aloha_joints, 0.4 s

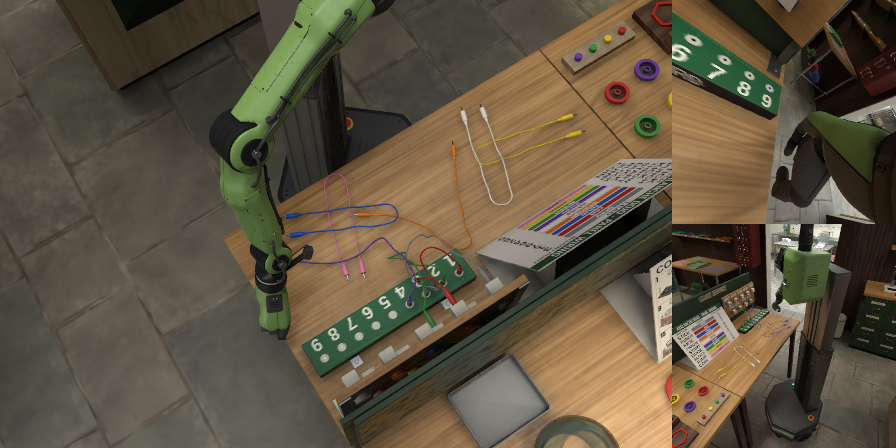R joints -62 52 66 -18 109, -65 -629 855, -26 6 -96, 33 -93 -14, 9, tips 17 30 107, 18 64 107, 6 44 74, -10 40 65. Torso joints 903. Base. Camera 236 -1007 2512, -12 35 -93, 98 18 -6
[-1.084, 0.905, 1.159, -0.306, 1.907, 0.09, 0.017, 0.030, 0.107, 0.018, 0.064, 0.107, 0.006, 0.044, 0.074, -0.010, 0.040, 0.065, 0.903, 0.000, 0.000, 0.000]

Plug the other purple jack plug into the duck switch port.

[-1.078, 0.808, 1.409, -0.853, 1.912, 0.09, 0.017, 0.030, 0.107, 0.018, 0.063, 0.107, 0.006, 0.044, 0.073, -0.010, 0.040, 0.066, 0.903, 0.000, 0.000, 0.000]
